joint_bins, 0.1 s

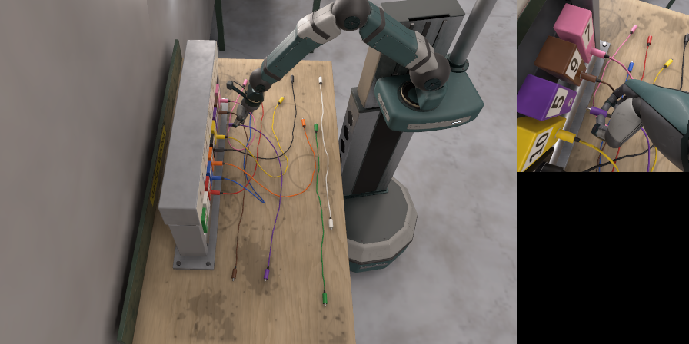R joints 102 47 97 19 110, -40 -594 107, 46 -54 -71, -71 25 -66, 2, tips 18 35 106, 18 60 107, 7 45 62. Torso joints 703. Base. Camera 940 -668 1340, -53 9 -84, 16 99 0

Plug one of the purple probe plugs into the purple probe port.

128 129 126 127 130 0 128 128 128 128 128 128 128 128 128 128 128 128 128
